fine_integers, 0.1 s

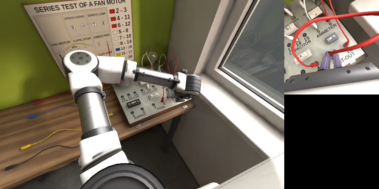R 613 -345 60, 52 -15 -84, -28 -96 0, 11. Base. Camera 244 -28 566, 63 -24 -74, -35 -94 0
61334,-34479,5957,29111,-4119,8613,1104,0,0,0

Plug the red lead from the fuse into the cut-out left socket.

61309,-34582,6058,29118,-4116,8580,2404,-4,11,0
